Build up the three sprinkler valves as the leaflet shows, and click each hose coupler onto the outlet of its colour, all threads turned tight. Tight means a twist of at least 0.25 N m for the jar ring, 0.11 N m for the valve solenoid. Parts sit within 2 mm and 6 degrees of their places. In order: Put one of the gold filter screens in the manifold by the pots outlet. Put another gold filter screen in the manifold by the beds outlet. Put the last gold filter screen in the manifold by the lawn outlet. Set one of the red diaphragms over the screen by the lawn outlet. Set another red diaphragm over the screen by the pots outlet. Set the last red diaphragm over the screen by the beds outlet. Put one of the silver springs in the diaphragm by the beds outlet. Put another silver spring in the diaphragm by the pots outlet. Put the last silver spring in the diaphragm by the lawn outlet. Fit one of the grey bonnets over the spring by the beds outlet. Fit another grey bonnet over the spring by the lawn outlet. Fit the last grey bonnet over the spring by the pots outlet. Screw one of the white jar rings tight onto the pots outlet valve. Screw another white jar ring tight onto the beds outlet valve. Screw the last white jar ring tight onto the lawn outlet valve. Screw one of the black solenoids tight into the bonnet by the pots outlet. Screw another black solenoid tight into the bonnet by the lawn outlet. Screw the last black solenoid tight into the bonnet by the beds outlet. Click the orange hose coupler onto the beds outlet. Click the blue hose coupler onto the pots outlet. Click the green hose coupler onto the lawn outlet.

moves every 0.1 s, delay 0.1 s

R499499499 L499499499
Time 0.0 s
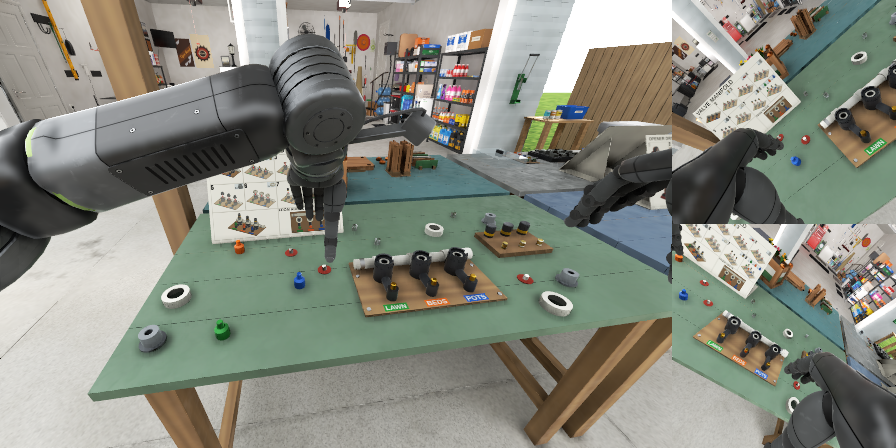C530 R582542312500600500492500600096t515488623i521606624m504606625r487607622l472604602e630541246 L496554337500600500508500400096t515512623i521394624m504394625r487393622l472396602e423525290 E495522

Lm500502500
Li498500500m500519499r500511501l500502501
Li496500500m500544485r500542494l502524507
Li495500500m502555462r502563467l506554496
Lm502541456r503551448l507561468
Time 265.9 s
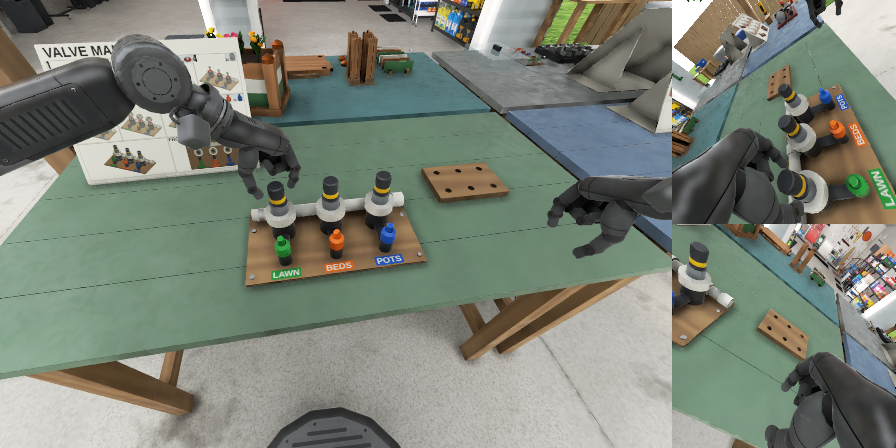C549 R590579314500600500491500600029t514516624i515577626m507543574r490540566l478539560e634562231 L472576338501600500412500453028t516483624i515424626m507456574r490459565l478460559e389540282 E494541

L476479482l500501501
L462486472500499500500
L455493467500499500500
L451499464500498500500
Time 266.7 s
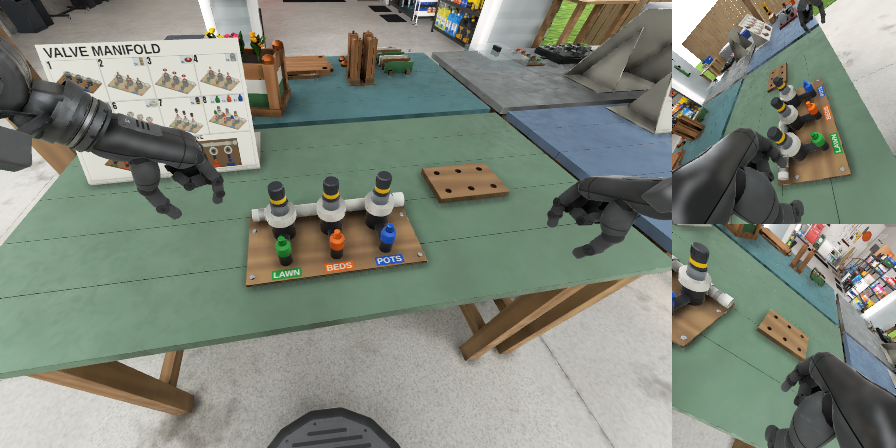C549 R590579314500600500491500600029t514516624i515577626m507543574r490540566l478539560e635562231 L444569318501600501414501449028t516483624i515424626m507456574r490460566l478461560e368542255 E494541

L453513466499498501500
L455513467
L459512470499499500500
L468513477499499500500
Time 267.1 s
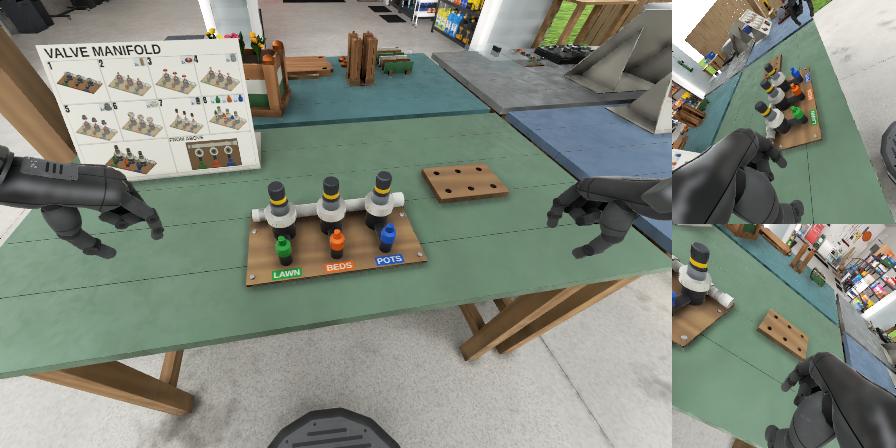C549 R590579314500600500491500600029t514516624i515577626m507543574r490540566l478539560e635562231 L425574304500600501415501447028t516483624i515424626m507456574r490460566l478461560e361548232 E494541

L479513485
L490509493
L496503498
hold
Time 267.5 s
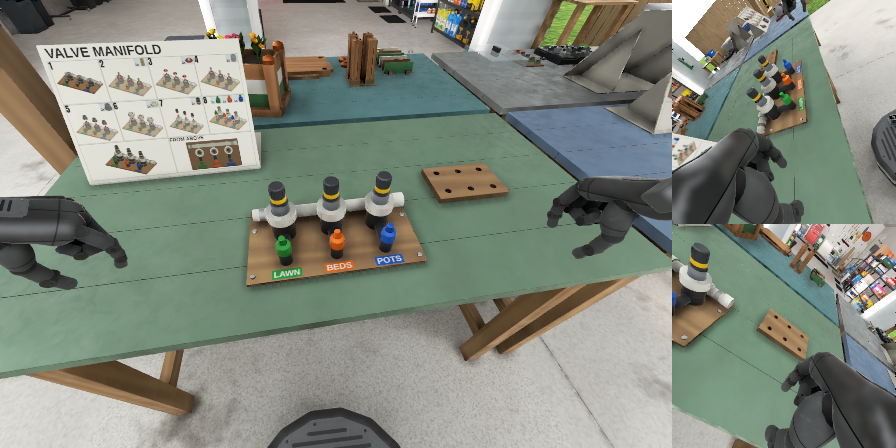C549 R590579314500600500491500600029t514516624i515577626m507543574r490540566l478539560e635562231 L415579297500600500416500446028t516483624i515424626m507456574r490460566l478461560e360550220 E494541

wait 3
L500500501
L500500502
hold
hold
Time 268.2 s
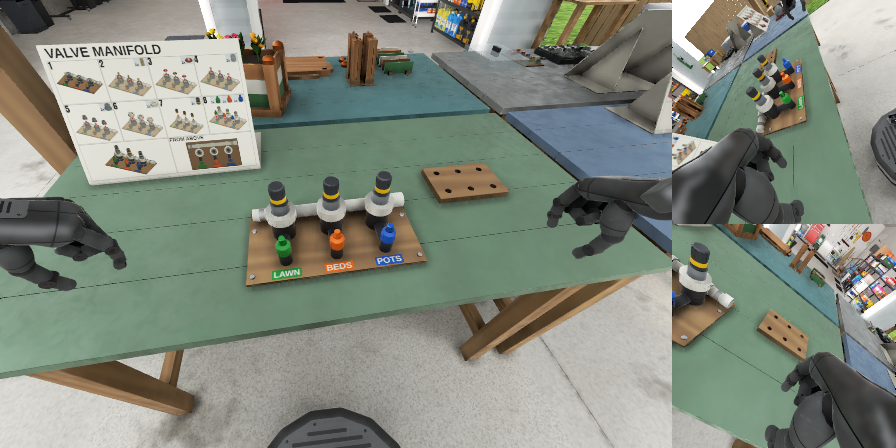C549 R590579314500600500491500600029t514516624i515577626m507543574r490540566l478539560e635562231 L415579297500600500416500446028t516483624i515424626m507456574r490460566l478461560e360550220 E494541

hold
hold
hold
hold
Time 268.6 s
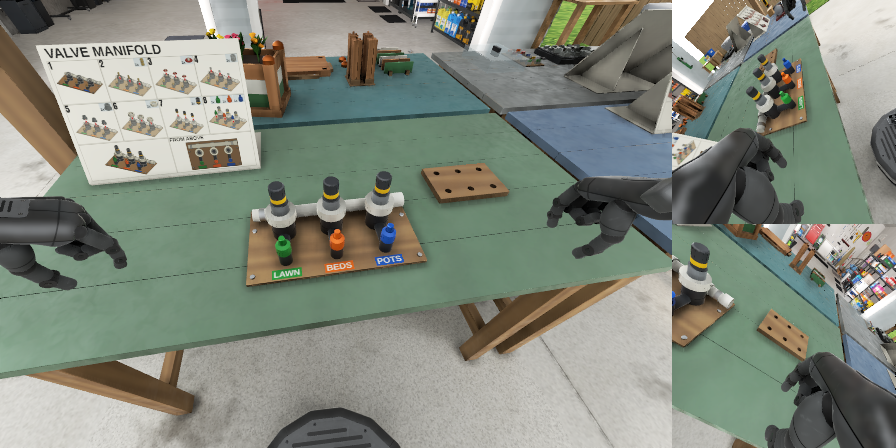C549 R590579314500600500491500600029t514516624i515577626m507543574r490540566l478539560e635562231 L415579297500600500416500446028t516483624i515424626m507456574r490460566l478461560e360550220 E494541

hold
hold
hold
hold
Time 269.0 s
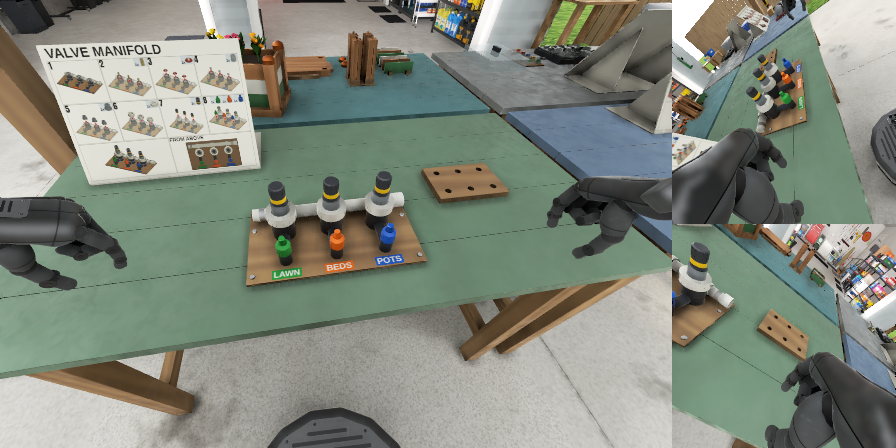C549 R590579314500600500491500600029t514516624i515577626m507543574r490540566l478539560e635562231 L415579297500600500416500446028t516483624i515424626m507456574r490460566l478461560e360550220 E494541

done
